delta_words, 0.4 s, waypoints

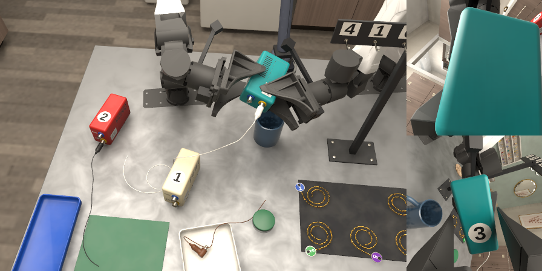R 108 633 591, 95 23 -21, 19 -96 -19, 75. L 119 640 551, -88 -12 -45, -23 95 21, 50. Camera 850, -1 82 57, 100 1 0

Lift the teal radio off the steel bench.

R left 51 up 5 near 13 cw 1 close 41 L left 2 down 9 away 9 tipnear 1 cw 4 tipright 1 close 10
